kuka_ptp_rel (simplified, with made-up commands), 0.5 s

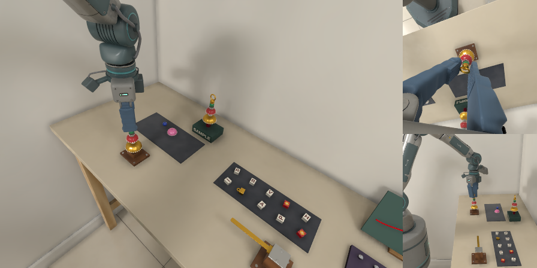R joints -20 21 109 1 49 63, 496 175 127, 0 1 -100, 68 73 1, 19. Torso joints 81. Camera 192 -191 503, 67 32 -66, 51 -86 10

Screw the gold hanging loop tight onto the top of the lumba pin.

PTP_REL {A1 1.24, A2 -0.24, A3 0.26, A4 0.36, A5 -0.24, A6 62.13}
GRIP(13.2)
